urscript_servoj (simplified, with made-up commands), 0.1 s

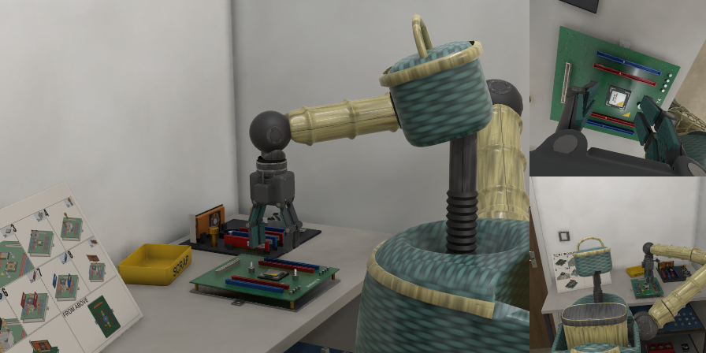R joints 152 57 43 119 -60 -85 -47, 582 -314 99, 0 0 -100, -100 -7 0, 69. Torso joints 403. Base. Camera -400 1155 642, 55 -81 -22, -83 -56 -3
servoj([2.6604, 0.9969, 0.7432, 2.0811, -1.0433, -1.4808, -0.8191])
rq_move(98)
set_torso([0.403])
set_base([0.000, 0.000, 0.0000])

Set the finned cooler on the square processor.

servoj([2.6626, 1.0202, 0.7376, 1.9924, -1.0534, -1.5367, -0.9309])
rq_move(82)
set_torso([0.404])
